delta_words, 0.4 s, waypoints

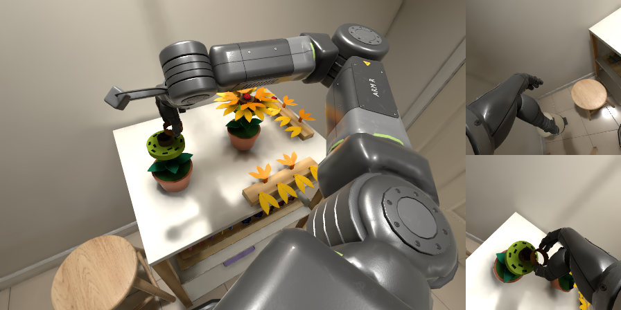R -128 340 397, -5 99 10, -47 -12 88, 38, tips 15 20 124, 24 73 125, 7 73 125, -10 40 63, -21 39 57. L -467 269 3, 0 100 0, 60 0 -80, 96, tips 15 12 123, 21 -106 124, 4 -106 125, -13 -107 122, -28 -104 102. Base. Head -47 46. Camera 1363, 3 75 67, 100 -4 0

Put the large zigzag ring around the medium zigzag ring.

R left 26 down 8 near 6 tipaway 0 close 3t500502499i500499500m500499500r500500500l500500500 L left 1 up 1 tipaway 0 B500501500 E501500
